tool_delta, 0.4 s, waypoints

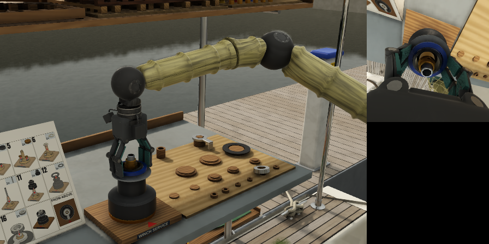R -135 516 1062, 0 100 0, 75 -1 66, 82. Camera 684, 0 34 94, 100 -1 0

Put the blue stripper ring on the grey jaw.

R500500503500500500496
